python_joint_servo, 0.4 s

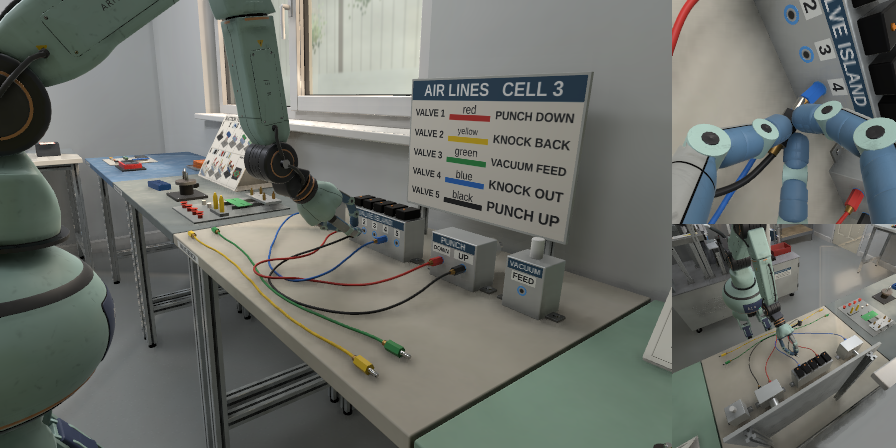R joints -2 38 126 -5 -41 58, 548 35 75, 76 8 -64, 43 -80 41, 7, tips 0 -3 144, 13 7 146, -8 15 149. Torso joints 274. Base. Camera -2 -705 349, 55 79 -28, 82 -57 0
arm.servo_j([-0.035, 0.659, 2.195, -0.079, -0.723, 1.013])
arm.gripper.move(0.007)
arm.move_thumb(0.000, -0.003, 0.144)
arm.move_index(0.013, 0.007, 0.146)
arm.move_middle(-0.008, 0.015, 0.149)
torso.move(0.274)
base.move(0.000, 0.000, 0.000)

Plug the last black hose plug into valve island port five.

arm.servo_j([-0.061, 0.741, 2.070, 0.303, -0.693, 0.895])
arm.gripper.move(0.000)
arm.move_thumb(0.000, 0.011, 0.135)
arm.move_middle(0.001, -0.002, 0.142)
